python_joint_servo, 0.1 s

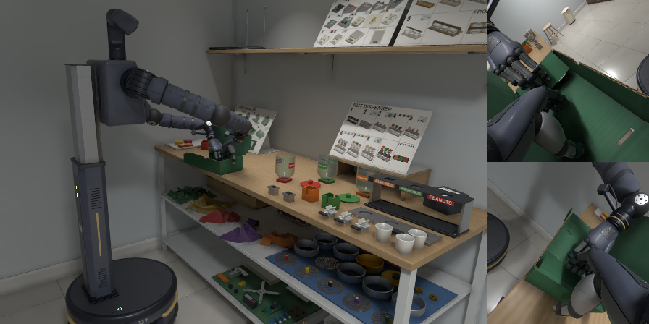R joints 65 29 -85 64 111 -60 -77, 558 -106 842, 0 0 -100, -14 99 0, 65, tips 15 7 124, 21 87 126, 4 87 126, -13 87 121, -28 88 109. L joints 47 12 -52 54 78 -70 -76, 561 36 796, 2 -1 -100, 11 99 0, 75, tips 16 0 124, 21 -91 125, 4 -90 125, -12 -92 122, -27 -94 108. Torso joints 756. Base. Camera -497 -1687 1354, 57 78 -26, 81 -58 2
right.servo_j([1.126, 0.507, -1.487, 1.117, 1.935, -1.042, -1.343])
right.gripper.move(0.065)
right.move_thumb(0.015, 0.007, 0.124)
right.move_index(0.021, 0.087, 0.126)
right.move_middle(0.004, 0.087, 0.126)
right.move_ring(-0.013, 0.087, 0.121)
right.move_little(-0.028, 0.088, 0.109)
left.servo_j([0.813, 0.217, -0.900, 0.949, 1.355, -1.219, -1.319])
left.gripper.move(0.075)
left.move_thumb(0.016, 0.000, 0.124)
left.move_index(0.021, -0.091, 0.125)
left.move_middle(0.004, -0.090, 0.125)
left.move_ring(-0.012, -0.092, 0.122)
left.move_little(-0.027, -0.094, 0.108)
torso.move(0.756)
base.move(0.000, 0.000, 0.000)

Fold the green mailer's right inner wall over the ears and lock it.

right.servo_j([1.113, 0.493, -1.482, 1.074, 1.938, -1.049, -1.373])
right.gripper.move(0.059)
right.move_thumb(0.015, 0.012, 0.124)
right.move_index(0.021, 0.084, 0.126)
right.move_middle(0.004, 0.088, 0.126)
right.move_ring(-0.013, 0.081, 0.121)
right.move_little(-0.028, 0.086, 0.109)
left.servo_j([0.806, 0.204, -0.902, 0.902, 1.358, -1.211, -1.355])
left.gripper.move(0.073)
left.move_thumb(0.015, -0.003, 0.124)
left.move_middle(0.004, -0.091, 0.125)
torso.move(0.755)
